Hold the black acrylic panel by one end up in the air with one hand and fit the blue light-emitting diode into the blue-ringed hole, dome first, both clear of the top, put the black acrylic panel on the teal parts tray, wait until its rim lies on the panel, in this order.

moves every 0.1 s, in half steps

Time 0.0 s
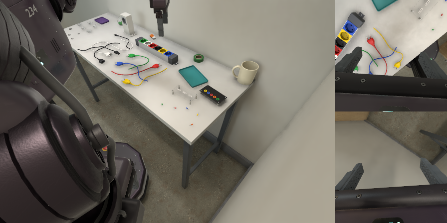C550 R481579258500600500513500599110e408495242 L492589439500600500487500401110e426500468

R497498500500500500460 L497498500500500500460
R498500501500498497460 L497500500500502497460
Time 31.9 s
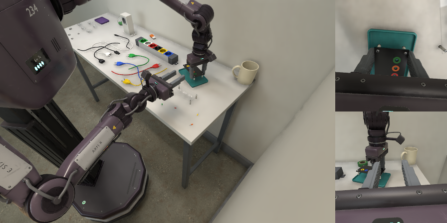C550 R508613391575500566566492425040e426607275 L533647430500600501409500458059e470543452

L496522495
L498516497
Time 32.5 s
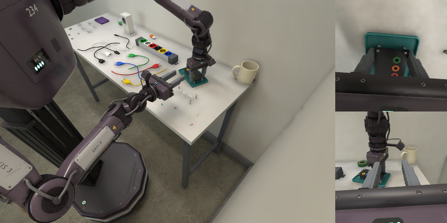C550 R508613391575500566566492425040e426607275 L533652429500600501409500458059e471546451

hold
hold
L498498497500500500511
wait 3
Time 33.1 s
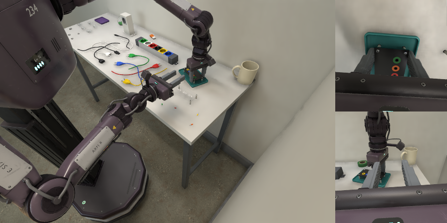C550 R508613391575500566566492425040e426607275 L533652429500600501409500458059e471546450

hold
hold
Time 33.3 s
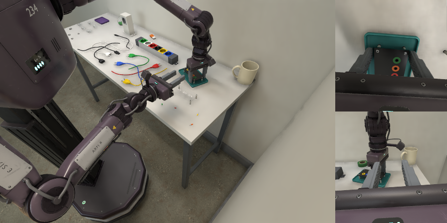C550 R508613391575500566566492425040e426607275 L533653429500600501409500458070e471546450

L497494500
L497490500
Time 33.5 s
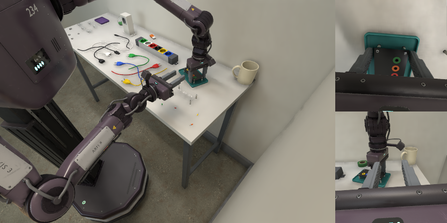C550 R508613391575500566566492425040e426607275 L533652429500600501409500458070e471546450

L497484500
L497476500
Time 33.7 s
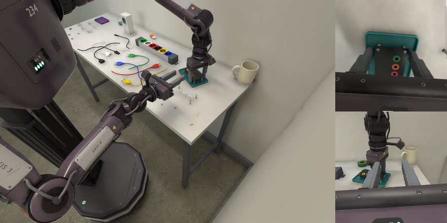C550 R508613391575500566566492425040e426607275 L532651429500600501409500458070e471545451

L499464498500500500520
L498452497
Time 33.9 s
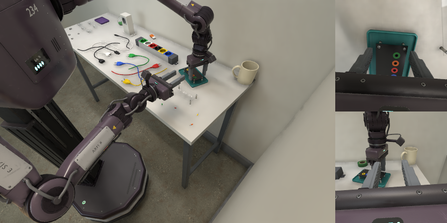C550 R508613391575500566566492425040e426607275 L533647429500600501409500458070e470544452

L498440497
L497432500
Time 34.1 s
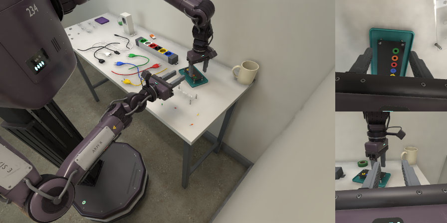C550 R508613391575499566566492425040e426607275 L533641429500600501409500458070e469541453

L496428498
L496432498e496468501
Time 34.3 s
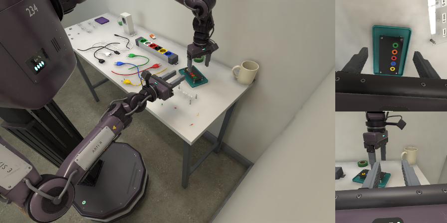C550 R508613391575499566566492425040e426607275 L533633429500600501409500458090e468538455

L497446500
L499462498
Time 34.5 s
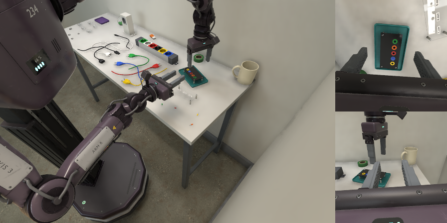C550 R508613391575500566566492425040e426608275 L533627429500600501409500458090e467534455

L498478497
hold
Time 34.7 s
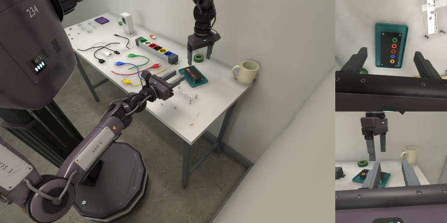C550 R508613391575500566566492425040e426608275 L533625429500600501409500458090e467533455

hold
L497498500
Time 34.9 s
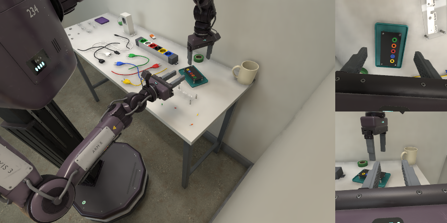C550 R508613391575500566566492425040e426608275 L533624429500600501409500458090e467533455

hold
hold
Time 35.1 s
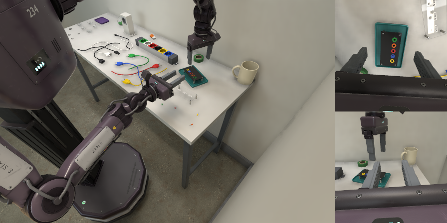C550 R508613391575500566566492425040e426608275 L533625429500600501409500458090e467533455

hold
hold
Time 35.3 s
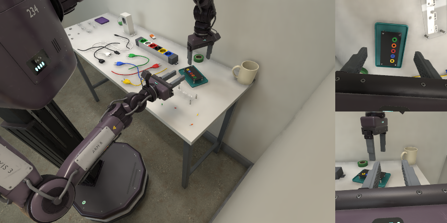C550 R508613391575500566566492425040e426608275 L532624429500600501409500458090e467533455

hold
hold
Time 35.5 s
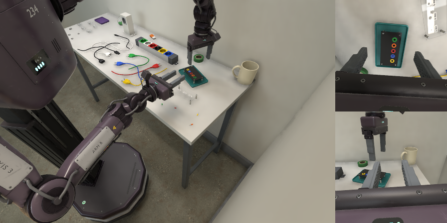C550 R508613391575500566566492425040e426608275 L533625429500600501409500458090e467533455

hold
hold
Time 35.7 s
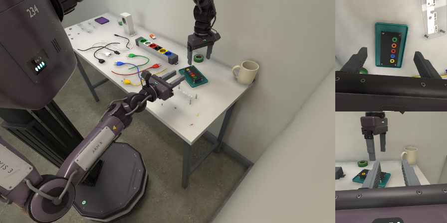C550 R508613391575500566566492425040e426608275 L533625429500600501409500458090e467533455

hold
hold
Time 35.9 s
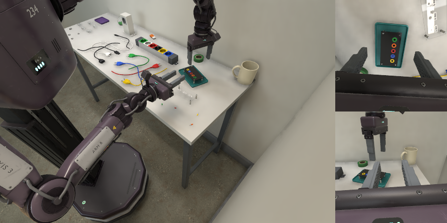C550 R508613391575500566566492425040e426608275 L533625429500600501409500458090e467533455

hold
hold
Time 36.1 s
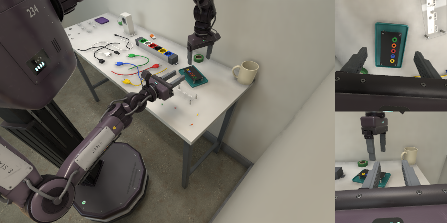C550 R508613391575500566566492425040e426608275 L533625429500600501409500458090e467533455

hold
hold
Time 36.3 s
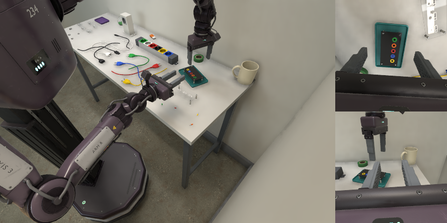C550 R508613391575500566566492425040e426608275 L533625429500600501409500458090e467533455

hold
hold
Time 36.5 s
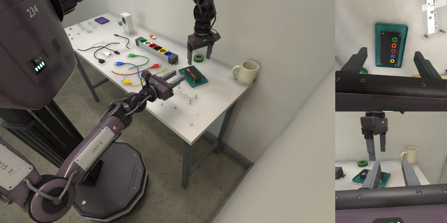C550 R508613391575500566566492425040e426608275 L533625429500600501409500458090e467533455

hold
hold
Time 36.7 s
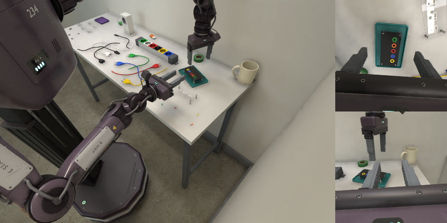C550 R508613391575500566566492425040e426608275 L533625429500600501409500458090e467533455

hold
hold
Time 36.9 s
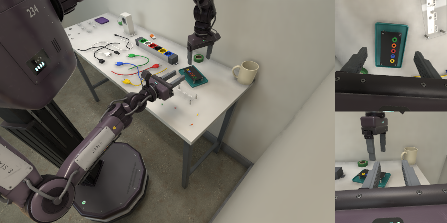C550 R508613391575500566566492425040e426608275 L533625429500600501409500458090e467533455

done
